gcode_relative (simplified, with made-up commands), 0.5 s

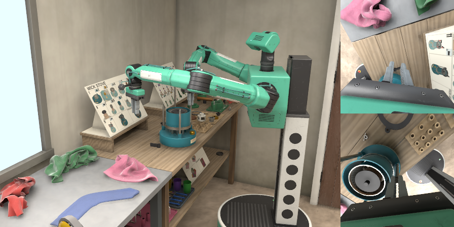R 474 23 1000, -1 0 -100, -74 -67 1, 7. L 727 318 1027, 0 1 -100, 74 -67 0, 18. Base. Camera 256 2037 1570, 16 -94 -30, -99 -17 0

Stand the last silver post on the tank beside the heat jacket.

T1 G91 G1 X-0.3 Y-0.2 Z-5.6 A0.0 B0.0 C0.0 S0.0
